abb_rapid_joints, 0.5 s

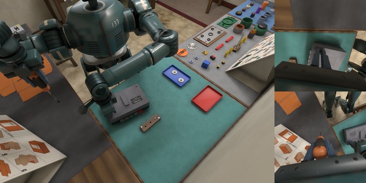R joints 133 70 -91 121 -54 116 -121, 289 -295 251, -3 -1 -100, 0 100 -1, 32. L joints 101 -3 -95 79 -78 87 -4, 417 -101 73, -1 0 -100, -100 -8 1, 8. Torso joints 264. Base. Camera 756 -77 676, -53 18 -83, 39 92 -5
T_ROB_R: MoveAbsJ [133.0,69.9,-91.1,120.8,-53.8,116.0,-121.0], vmax, fine, tool0;
T_ROB_R: g_MoveTo 31.6;
T_ROB_L: MoveAbsJ [100.8,-3.3,-95.0,78.7,-77.8,86.8,-4.5], vmax, fine, tool0;
T_ROB_L: g_MoveTo 7.8;
Set_torso [263.5];
Set_base [0.0,0.0,0.0];

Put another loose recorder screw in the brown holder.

T_ROB_R: g_MoveTo 0.5;
T_ROB_L: MoveAbsJ [101.3,-3.2,-94.5,78.6,-77.4,87.4,-4.6], vmax, fine, tool0;
T_ROB_L: g_MoveTo 0.0;
Set_base [-0.2,0.0,0.0];
